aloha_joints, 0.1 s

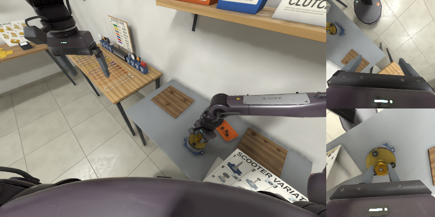R joints 100 45 -126 116 -61 -6 -140, 391 -193 157, 0 0 -100, 88 47 0, 40. L joints -18 146 34 100 -82 52 130, 450 280 530, 0 0 -100, 0 100 0, 110. Torso joints 905. Base. Camera 131 4 758, 61 3 -80, 6 -100 0
[-0.306, 2.547, 0.601, 1.739, -1.439, 0.906, 2.267, 1.00, 1.737, 0.780, -2.191, 2.028, -1.064, -0.112, -2.446, 0.36, 0.905, 0.000, 0.000, 0.000]

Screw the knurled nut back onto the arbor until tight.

[-0.306, 2.547, 0.601, 1.739, -1.439, 0.906, 2.266, 1.00, 1.772, 0.763, -2.235, 2.031, -1.034, -0.096, -2.880, 0.26, 0.905, 0.000, 0.000, 0.000]
